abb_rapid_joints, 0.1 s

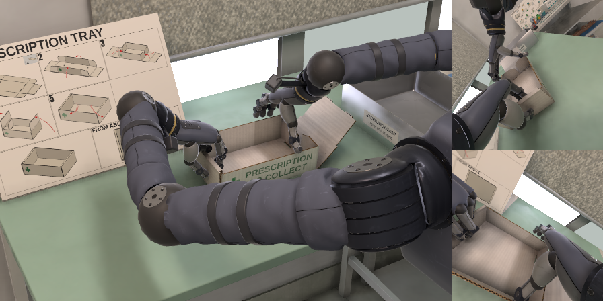R joints 82 22 -90 93 46 -74 86, 601 -9 64, 2 14 -99, 100 -10 0, 96, tips 16 -37 105, 21 128 108, 4 129 109, -12 126 109, -29 121 89. L joints 63 32 -57 60 108 -81 -79, 602 157 37, 2 -18 -98, 11 98 -18, 8, tips 15 -38 121, 18 -61 125, 4 -61 126, -10 -44 54, -22 -42 50. Torso joints 676. Base. Camera -473 782 882, 72 -44 -54, -53 -85 -1
T_ROB_R: MoveAbsJ [81.8,21.7,-90.5,93.2,46.4,-73.6,86.2], vmax, fine, tool0;
T_ROB_R: g_MoveTo 96.0;
T_ROB_R: Set_thumb [15.7,-37.3,105.5];
T_ROB_R: Set_index [20.8,127.5,108.5];
T_ROB_R: Set_middle [4.1,128.8,109.2];
T_ROB_R: Set_ring [-12.3,126.0,108.7];
T_ROB_R: Set_little [-29.3,120.6,88.7];
T_ROB_L: MoveAbsJ [63.5,32.1,-57.0,60.3,107.6,-80.5,-78.8], vmax, fine, tool0;
T_ROB_L: g_MoveTo 7.7;
T_ROB_L: Set_thumb [15.0,-38.1,121.5];
T_ROB_L: Set_index [18.4,-60.8,125.3];
T_ROB_L: Set_middle [4.5,-60.7,125.5];
T_ROB_L: Set_ring [-9.8,-43.5,54.4];
T_ROB_L: Set_little [-21.9,-42.1,50.2];
Set_torso [676.3];
Set_base [0.0,0.0,0.0];

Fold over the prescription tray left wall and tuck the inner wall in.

T_ROB_R: MoveAbsJ [84.9,24.3,-90.1,96.3,49.6,-73.6,82.8], vmax, fine, tool0;
T_ROB_R: Set_thumb [15.8,-36.7,105.6];
T_ROB_R: Set_index [20.8,127.4,108.6];
T_ROB_R: Set_middle [4.1,128.8,109.1];
T_ROB_R: Set_ring [-12.3,127.8,107.1];
T_ROB_R: Set_little [-29.7,122.6,86.2];
T_ROB_L: MoveAbsJ [63.3,30.3,-58.3,57.2,106.6,-81.0,-79.4], vmax, fine, tool0;
T_ROB_L: g_MoveTo 14.1;
T_ROB_L: Set_thumb [15.0,-33.7,121.4];
T_ROB_L: Set_index [17.5,-66.8,125.3];
T_ROB_L: Set_middle [3.9,-66.8,125.1];
T_ROB_L: Set_ring [-9.8,-43.1,57.3];
T_ROB_L: Set_little [-21.4,-41.7,50.7];
Set_torso [675.4];
